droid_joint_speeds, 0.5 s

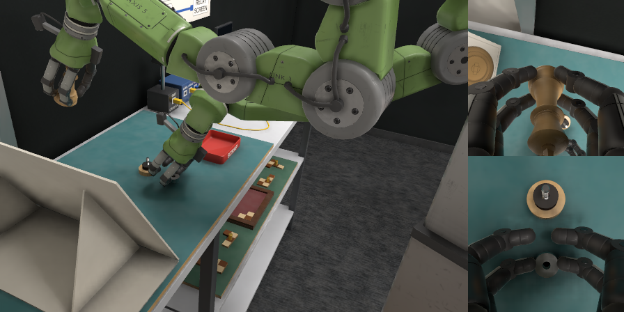R joints -51 6 44 37 146 73 -79, 480 224 826, 43 19 -88, 41 -91 0, 15, tips 18 -18 130, 18 13 129, -18 19 131, -18 -19 131. L joints 20 -9 87 35 33 -106 141, 587 397 1033, 39 15 -91, 59 -80 12, 17, tips 19 16 145, 18 -18 146, -18 -19 145, -18 20 146. Torso joints 757. Base. Camera -225 635 1352, 65 -58 -50, -63 -77 7

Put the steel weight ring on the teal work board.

[0.00, 0.02, -0.02, -0.01, 0.00, -0.02, 0.01, 0.88, 0.000, 0.000, 0.000, 0.000, 0.000, 0.000, 0.000, 0.000, 0.000, 0.000, 0.000, 0.000, 0.00, 0.01, 0.00, 0.00, 0.00, 0.00, 0.00, 0.98, 0.000, 0.000, 0.000, 0.000, 0.000, 0.000, 0.000, 0.000, 0.000, 0.000, 0.000, 0.000, 0.000, 0.000, 0.000, 0.000]
